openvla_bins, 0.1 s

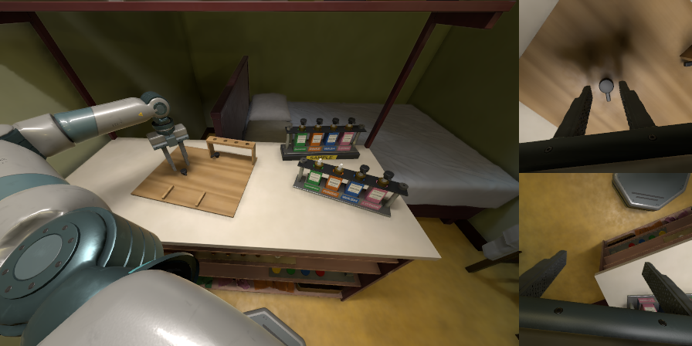R 450 157 262, 0 72 70, -83 -39 40, 128. L -338 -35 742, 0 72 70, 80 -42 43, 46. Base. Head 34 44. Camera 554, 0 -72 -70

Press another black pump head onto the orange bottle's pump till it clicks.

128 128 128 128 128 128 255 128 128 127 128 128 128 91 128 128 128 128 128
